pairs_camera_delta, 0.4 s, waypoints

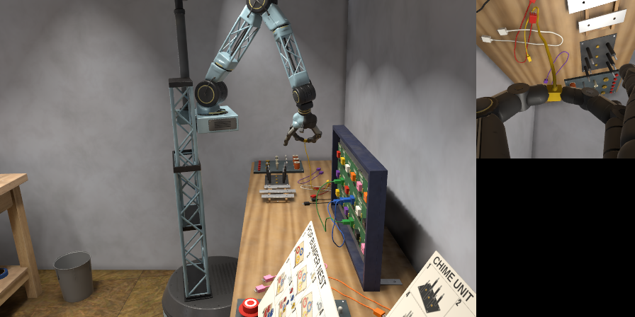R 338 -88 1914, 14 74 66, -93 -13 34, 14, tips 0 -21 158, 30 95 176, 0 16 160, -30 95 176. Base. Camera 753, -5 -96 -28

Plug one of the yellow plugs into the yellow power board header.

position x=+30 y=-78 z=-35 rotation rx=+0.4 ry=+7.1 rz=+1.8 grip=-14 thumb thumb_x=+0 thumb_y=+10 thumb_z=-5 index index_x=+0 index_y=+0 index_z=+0 middle middle_x=+0 middle_y=-16 middle_z=-9 ring ring_x=+0 ring_y=+0 ring_z=+0 | base forward=+0 left=+0 turn_left=+0.0
